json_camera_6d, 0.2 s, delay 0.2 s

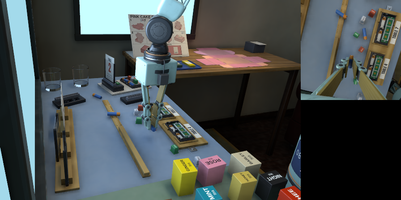R 3 82 967, -8 91 41, 89 -12 44, 14. Base. Camera 1402, 7 -91 -41
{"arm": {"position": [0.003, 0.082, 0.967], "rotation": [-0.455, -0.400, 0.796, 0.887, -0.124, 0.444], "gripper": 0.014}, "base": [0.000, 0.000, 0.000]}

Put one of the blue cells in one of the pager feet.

{"arm": {"position": [0.102, 0.093, 0.974], "rotation": [-0.379, -0.401, 0.834, 0.923, -0.102, 0.370], "gripper": 0.012}, "base": [0.000, 0.000, 0.000]}
